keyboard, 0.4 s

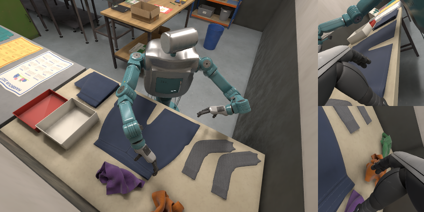R -13 780 224, -17 94 -29, 86 0 -52, 96, tips 15 -12 123, 21 106 124, 4 106 125. L 371 788 553, -26 95 14, 96 26 6, 96, tips 15 12 123, 21 -106 124, 4 -106 125. Base. Camera 1684, 6 79 61, 100 -7 0

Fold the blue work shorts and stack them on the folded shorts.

L> a41 s12 k5 e15 l4
